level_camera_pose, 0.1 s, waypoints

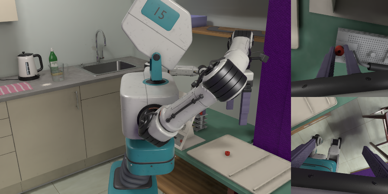R 310 415 964, 0 100 0, 5 0 -100, 128. L 324 704 1667, 0 100 0, -80 0 60, 23. Base. Camera 821, -1 34 94, 100 2 0
R577604491500600500505500400128 L581676667500600500420500560023 B500500500

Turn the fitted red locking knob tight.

R578604491 L581676667501600500471500596033
